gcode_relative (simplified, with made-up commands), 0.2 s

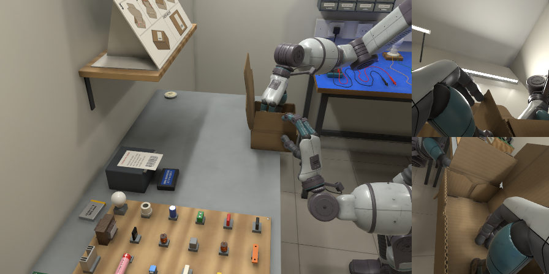R 569 -73 822, 0 1 -100, 51 86 1, 27, tips 21 36 152, 30 83 154, 6 86 154. L 525 106 903, 58 -81 9, 5 -7 -100, 58, tips 21 -21 153, 30 -99 155, 6 -101 154. Base. Camera 626 1035 1467, 14 -82 -55, -99 -17 -1

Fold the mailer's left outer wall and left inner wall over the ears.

T1 G91 G1 X0.0 Y0.0 Z0.0 A0.0 B0.0 C0.0 S34.8
T2 G91 G1 X0.7 Y-0.9 Z-3.5 A0.5 B0.3 C0.0 S46.2
T2 M100 (thumb) 0.3 -5.6 -0.7
T2 M100 (index) 0.0 5.3 -0.6
T2 M100 (middle) 0.0 4.1 -0.7
